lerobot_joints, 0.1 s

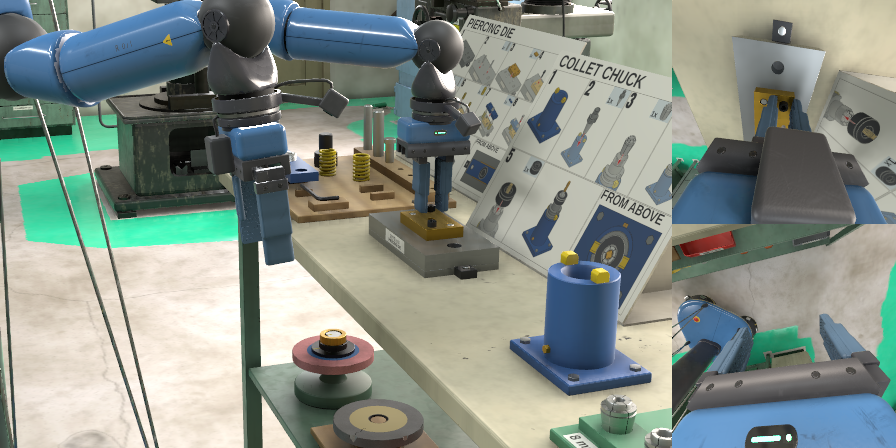R joints 8 19 88 1 -100 132, 574 -283 139, 13 -1 -99, 64 -76 9, 94. L joints 1 27 60 0 -88 128, 591 223 50, -1 0 -100, 78 63 -1, 21. Torso joints 830. Base. Camera 1061 -1270 489, -37 88 -29, 92 38 0
{"right_j1.pos": 8.1, "right_j2.pos": 19.5, "right_j3.pos": 87.6, "right_j4.pos": 0.6, "right_j5.pos": -99.9, "right_j6.pos": 131.7, "right_grip.pos": 100, "left_j1.pos": 1.0, "left_j2.pos": 26.9, "left_j3.pos": 60.4, "left_j4.pos": 0.3, "left_j5.pos": -87.6, "left_j6.pos": 127.9, "left_grip.pos": 22, "t1.pos": 830.4, "forward.pos": 0.0, "left.pos": 0.0, "turn_left.pos": 0.0}

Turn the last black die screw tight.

{"right_j1.pos": 8.1, "right_j2.pos": 19.5, "right_j3.pos": 87.7, "right_j4.pos": 0.6, "right_j5.pos": -99.9, "right_j6.pos": 131.7, "right_grip.pos": 100, "left_j1.pos": 1.0, "left_j2.pos": 26.8, "left_j3.pos": 60.7, "left_j4.pos": 0.4, "left_j5.pos": -87.7, "left_j6.pos": 155.3, "left_grip.pos": 22, "t1.pos": 830.4, "forward.pos": 0.0, "left.pos": -0.1, "turn_left.pos": 0.0}
